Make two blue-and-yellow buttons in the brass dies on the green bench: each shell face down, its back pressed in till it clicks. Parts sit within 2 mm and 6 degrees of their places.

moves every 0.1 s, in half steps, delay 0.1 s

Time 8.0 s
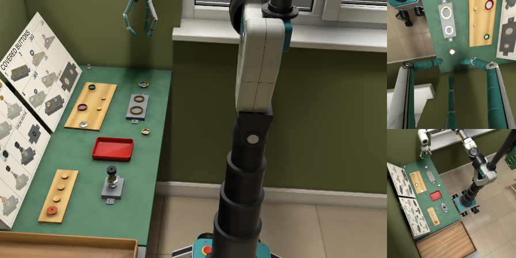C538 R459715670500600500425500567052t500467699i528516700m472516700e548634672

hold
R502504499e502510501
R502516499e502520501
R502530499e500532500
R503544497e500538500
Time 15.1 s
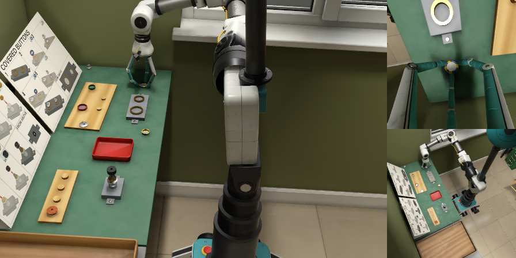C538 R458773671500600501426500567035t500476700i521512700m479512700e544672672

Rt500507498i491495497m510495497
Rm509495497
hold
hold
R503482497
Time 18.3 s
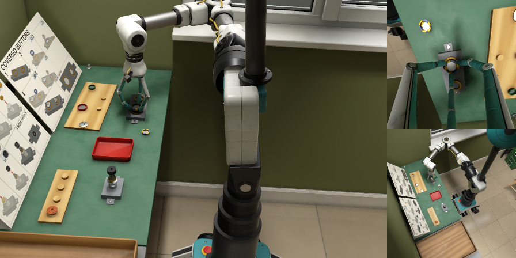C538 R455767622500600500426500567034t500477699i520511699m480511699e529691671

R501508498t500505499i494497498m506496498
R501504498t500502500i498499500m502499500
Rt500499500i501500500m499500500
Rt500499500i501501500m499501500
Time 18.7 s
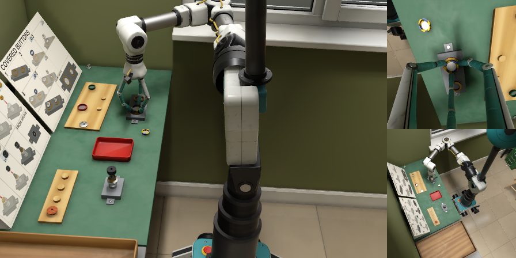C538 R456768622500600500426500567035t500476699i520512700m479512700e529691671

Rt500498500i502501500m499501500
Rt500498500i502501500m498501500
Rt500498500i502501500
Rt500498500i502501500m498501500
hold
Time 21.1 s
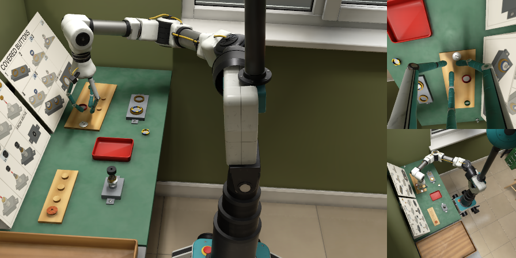C538 R412758601501600500426500567028t500479699i518510699m483510699e482705651

R488512492499502502500
hold
R501500498
hold
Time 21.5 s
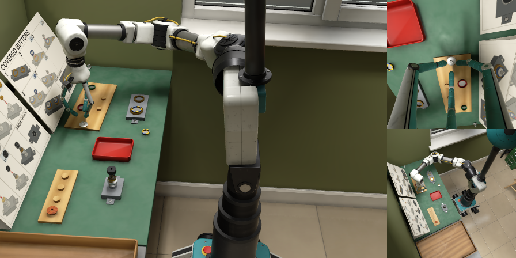C538 R410760600500600500426500567028t500479699i518510699m483510699e481706650

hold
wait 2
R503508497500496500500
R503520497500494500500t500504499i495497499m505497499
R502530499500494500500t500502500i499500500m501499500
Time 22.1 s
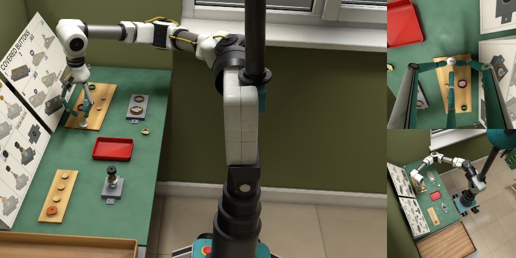C538 R410760600500600500426500567028t500479699i518510699m483510699e481706650

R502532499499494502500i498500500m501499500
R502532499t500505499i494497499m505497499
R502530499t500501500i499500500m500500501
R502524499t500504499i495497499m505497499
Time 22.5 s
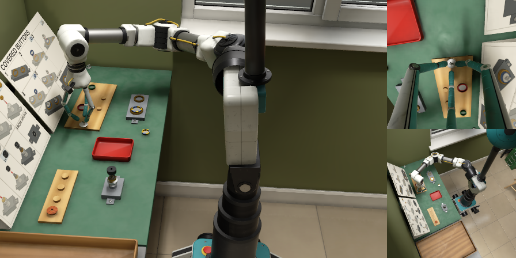C538 R410766600500600500424500565020t500483699i514508699m486508699e482708650

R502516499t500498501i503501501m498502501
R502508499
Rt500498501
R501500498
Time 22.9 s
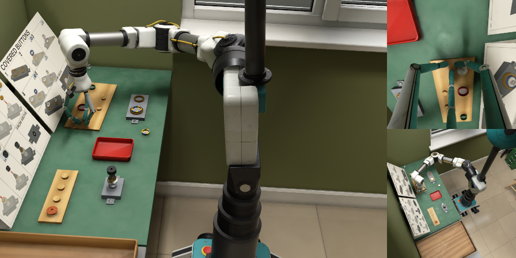C538 R410769600499600500423500564019t500483699i514508699m487508699e483709650

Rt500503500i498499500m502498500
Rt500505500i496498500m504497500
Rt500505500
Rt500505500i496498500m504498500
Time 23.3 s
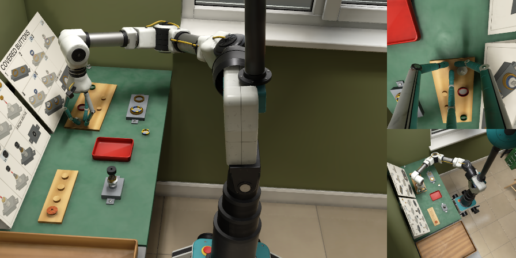C538 R410770600499600500423500564014t500487700i512507699m489506699e483709650

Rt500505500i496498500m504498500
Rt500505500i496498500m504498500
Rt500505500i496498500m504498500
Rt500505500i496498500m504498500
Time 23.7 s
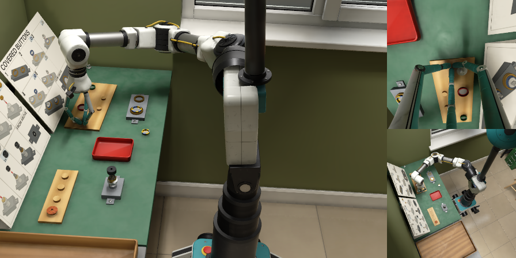C538 R410770600499600500423500564003t500493700i508504699m493504699e483709650

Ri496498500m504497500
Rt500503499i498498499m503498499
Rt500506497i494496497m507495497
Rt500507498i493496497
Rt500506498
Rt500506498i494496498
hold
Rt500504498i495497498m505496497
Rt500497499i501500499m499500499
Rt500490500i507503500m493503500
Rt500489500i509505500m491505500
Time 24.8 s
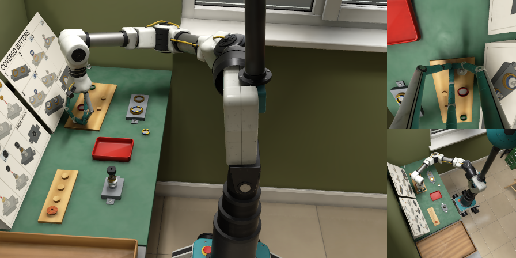C538 R410770600499600500423500564000t500495699i506504699m495504700e483709650

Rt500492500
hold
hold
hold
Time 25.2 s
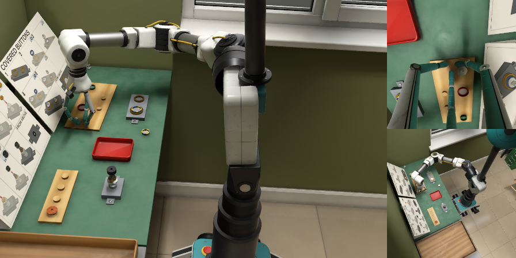C538 R410770600499600500423500564021t500483699i515509700m486508700e483709650

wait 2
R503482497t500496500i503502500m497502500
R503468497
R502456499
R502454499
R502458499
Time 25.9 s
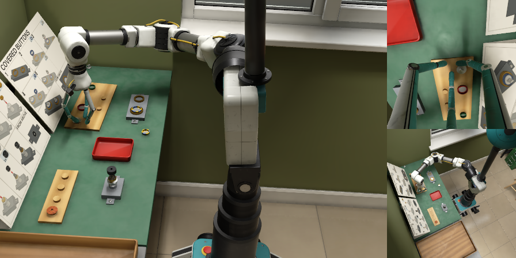C538 R410766600499600500423500564028t500480699i517510700m483510700e483708650

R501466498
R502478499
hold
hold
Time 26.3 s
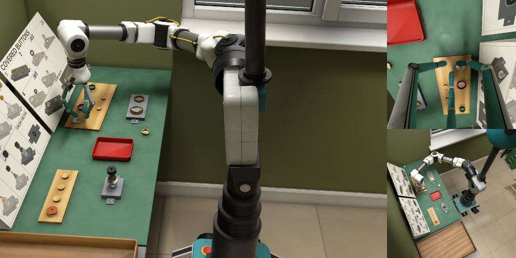C538 R410760600499600500423500564028t500479699i518510700m483510700e482706650

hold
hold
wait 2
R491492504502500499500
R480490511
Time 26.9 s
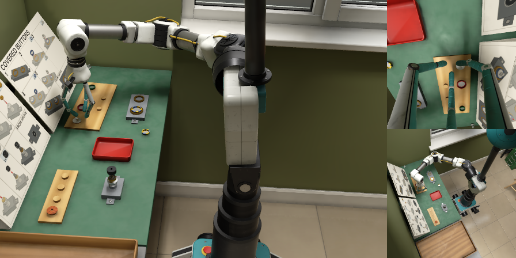C538 R409760600499600500423500564028t500479699i518510700m483510700e481705650

R470492519
R469496522
R473500522
R479502517
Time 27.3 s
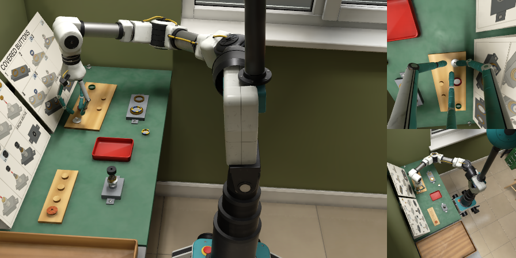C538 R405759603500600500424500564028t500479699i518510700m483510700e480705649

R487502509
hold
hold
hold
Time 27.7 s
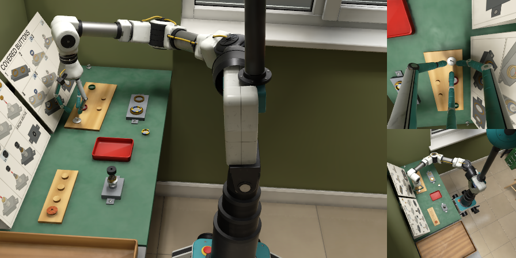C538 R403760605500600501423500564028t500479699i518510700m483510700e479704648

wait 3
R502508499500502500500i499499500m501499500
R502518499t500504499i494496498m506496498
R502528499498504499500t500502500i498499500m502499500
R501530498t500501500i498499500m502499500
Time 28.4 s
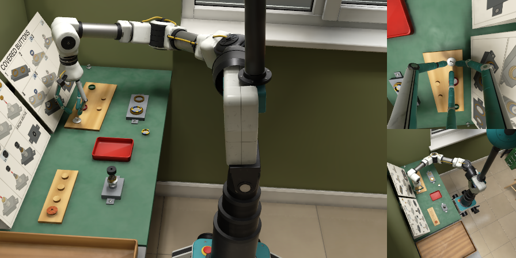C538 R403763605500600500424500565021t500482699i514508699m486508699e479705648

R501532498t500504499i495497499m506497499
R501530498t500501500i499499500m501499500
R502524499t500504499i495497498m505497498
R502516499t500499501i503502501m496502501
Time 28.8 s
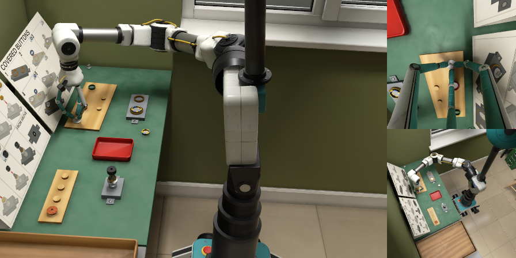C538 R402768605500600500425501566016t500484699i512507699m489506699e480707648

hold
hold
hold
Rt500502500i498499500m502499500
R503498497t500505500i496498500m504498500
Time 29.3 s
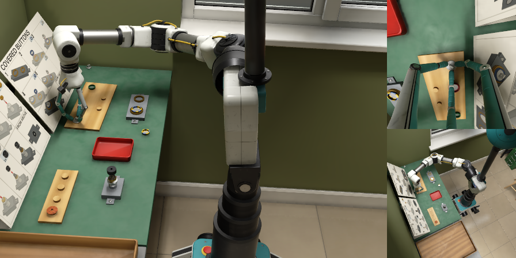C538 R403769605500600500425501566020t500483699i514508699m486508699e480708648

Ri496498500m504498500
Rt500505500i496498500m504498500
Rt500505500i496498500m504498500
Rt500505500i496498500m504497500
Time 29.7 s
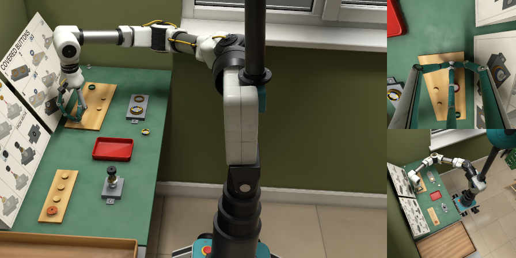C538 R403770605500600500425501566010t500489699i510506699m490506699e480708648

Rt500501500i500499500m500499500
Rt500503499i495497498m505497498
Rt500505498i493496497m508496497
Rt500506498i492496497
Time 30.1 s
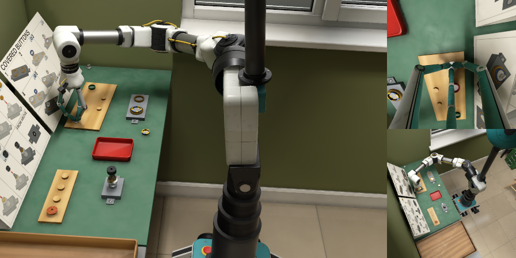C538 R403770605500600500425501566005t500492699i508504699m492504699e480708648

Rm508497497
hold
hold
R501484498
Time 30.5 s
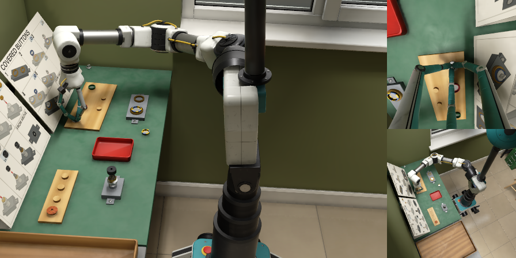C538 R403770605500600500425501566003t500493699i508504699m493504699e480708648

R502468499
R510444501502510501500
R521430506502520501500
R552434515500534500500
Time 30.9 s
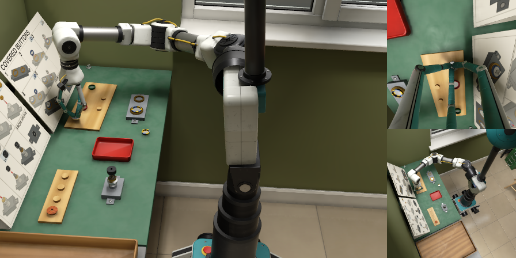C538 R403764605500600500426500568003t500493699i508504699m493504699e480707648

R582450525500542500500
R605472532500550500500
R617486535500552500500
R621494536501552498500i492497497
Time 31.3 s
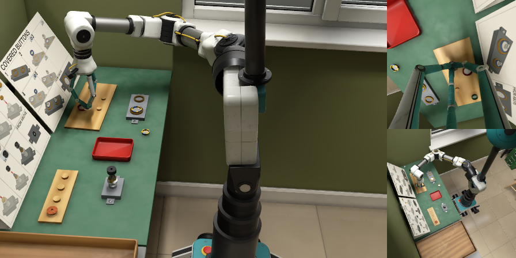C538 R416757609499600500445499583003t500493699i508504699m493504699e488703655

R621496536499552498500
R621496536499552498500
R621498536499554498500
R621504536501552498500
